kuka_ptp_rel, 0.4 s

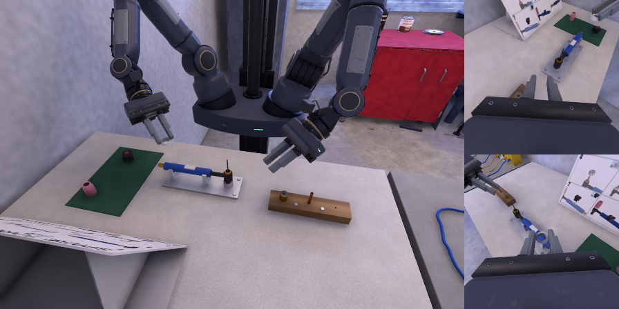R joints 33 18 24 119 58 29 62, 484 -159 137, 52 64 -56, 78 -63 -1, 25. L joints -1 25 -15 115 70 40 50, 495 137 108, 44 -68 -59, -84 -54 0, 22. Torso joints 503. Base. Camera 944 154 519, -73 -19 -65, -24 97 -2

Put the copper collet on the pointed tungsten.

R: GRIP(0.1)
L: PTP_REL {A1 8.18, A2 -2.07, A3 -4.49, A4 -1.39, A5 1.31, A6 2.81, A7 -1.13}
L: GRIP(28.8)
